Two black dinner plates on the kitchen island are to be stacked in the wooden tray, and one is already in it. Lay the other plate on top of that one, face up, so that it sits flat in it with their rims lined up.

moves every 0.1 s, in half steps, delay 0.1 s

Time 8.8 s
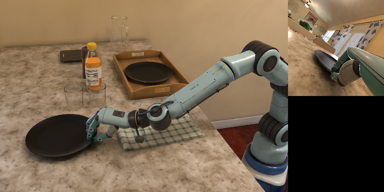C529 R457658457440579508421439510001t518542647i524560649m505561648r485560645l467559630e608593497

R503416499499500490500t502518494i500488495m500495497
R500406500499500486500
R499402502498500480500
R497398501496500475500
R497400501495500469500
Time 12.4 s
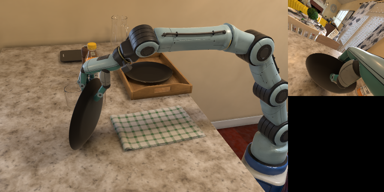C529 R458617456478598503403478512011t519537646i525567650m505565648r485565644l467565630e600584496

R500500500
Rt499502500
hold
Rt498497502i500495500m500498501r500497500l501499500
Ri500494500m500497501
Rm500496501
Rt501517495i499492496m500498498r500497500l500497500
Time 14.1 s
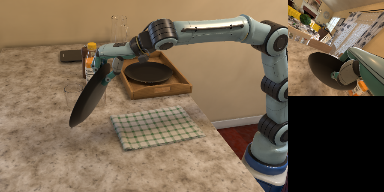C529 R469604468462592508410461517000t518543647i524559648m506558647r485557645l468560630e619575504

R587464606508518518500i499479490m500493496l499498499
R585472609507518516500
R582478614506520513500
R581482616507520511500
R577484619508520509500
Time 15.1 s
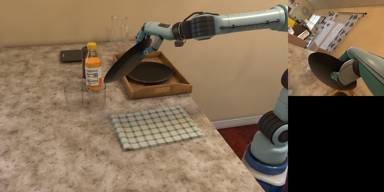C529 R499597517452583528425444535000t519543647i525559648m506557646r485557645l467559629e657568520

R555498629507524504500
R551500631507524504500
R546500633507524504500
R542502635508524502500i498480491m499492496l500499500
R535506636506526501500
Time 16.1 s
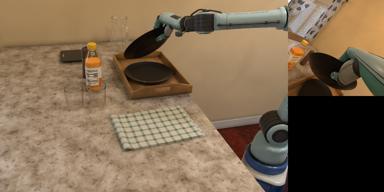C529 R514601572462580547440440553000t518542647i524559649m504557646r485557645l467559630e666570520

R492558613505520499500
R488570592504516500500
R488572565
R491564539
R495546520502504501500
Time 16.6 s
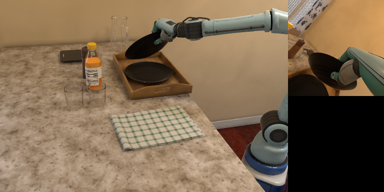C529 R513615590467579551445440558000t518542647i524559649m504557646r485557645l467559630e656571521

R498524508t504538482i499481490m502493495
R498508503
hold
R500498500504500500500
hold
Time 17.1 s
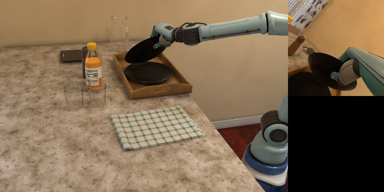C529 R512618591468579552446440558000t518542647i525559648m505557646r485557645l467559630e655571521

Ri498482491m501492495l499498500
hold
hold
R504504500500496500500
R508514502499494502500
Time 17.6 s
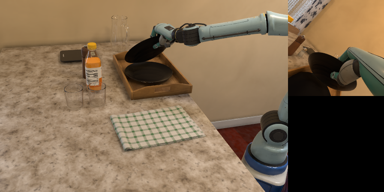C529 R512619591468579552445439557000t519542647i526559648m505557646r485557645l466558630e655571521

R510522503499492502500
R508524502499492502500t502538481l501499499
R506522501500492500500
R504520500
R502518501
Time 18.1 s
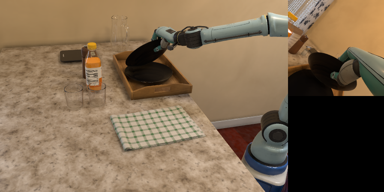C529 R514624592465580549442440555000t519542647i526559648m505557646r485557645l467559630e657572521

R502512501
hold
R503500499t502538482i497483492
hold
hold
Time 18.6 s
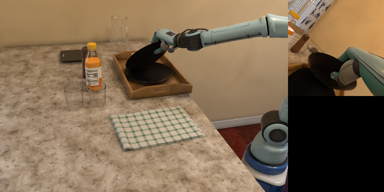C529 R514626592465580549442440555000t519542647i528558648m505557646r485557645l468559630e656572521

hold
R502494497499500502500t500529489i495487494m500494497
R504490493t500511497i498496498m500498499l500499500
R507484488497502501500t500500499i500501500m500501500l500501500
R511480485497502501500t500500499r500501500
R513478482t499500499i501501500m500502500r500502500l500502500
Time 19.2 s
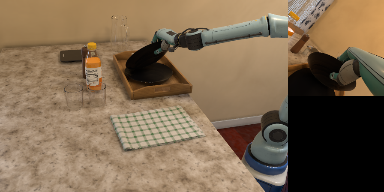C529 R515624590465580548443441556002t520538648i529559648m505557646r485558645l468560630e658572520

R514478480498504503500
R517482475496504502500t500500499i501503500m500504500r500504500l500503500
R520488473495506504500t499498499i500509500m500510501r500509500l498510501
R525504468495506504500t499498500i499511501m500512503r500512500l499511500
R526524464495506504500t498500500i498510501m500510503r500510500l500507499
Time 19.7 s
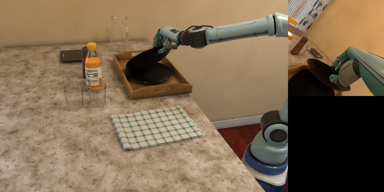C529 R518621585464580548446441560017t519532648i529567648m505567647r485567644l467569630e663572519

R527546462496506502500t498503500m500506502r500507500l500507500
R527564462496506502500t498505500i497502500l500505500
R526576464496506502500t499506499
R524584470t499507499
R518586476497504501500t499507499
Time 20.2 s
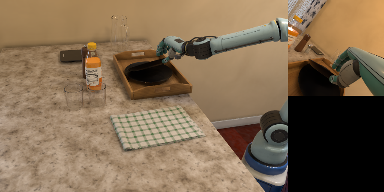C529 R524633578464580547450441563022t517532648i526572649m505573649r485574644l468576630e666574519

R513586485497502501500t500507499
R503582495t501507499
R497572505
R490560513
R487546518t501507498
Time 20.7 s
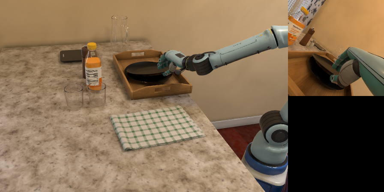C529 R525649576464581547451441564020t517535648i526572649m505573649r485574644l468576630e662576520

R491532511
R500522500
R510514487t501505499
R516508480
R519504474
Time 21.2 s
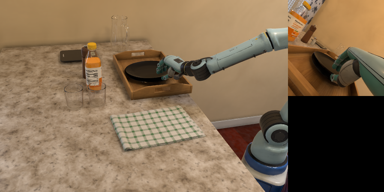C529 R525654576464581547451441564017t518537648i526572649m505573649r485574644l468576630e660577520

R520502473t501503499
R516496480
R510496487t500498501
R499498502
R490504513t499498501
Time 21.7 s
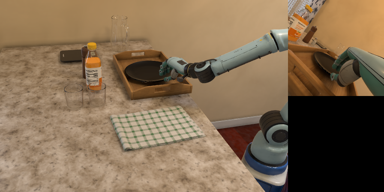C529 R528654573464581547451441564016t518538648i526572649m505573649r485574644l468576630e664577520

R486506520
R485506522
R488498516
R491494511
R495492504
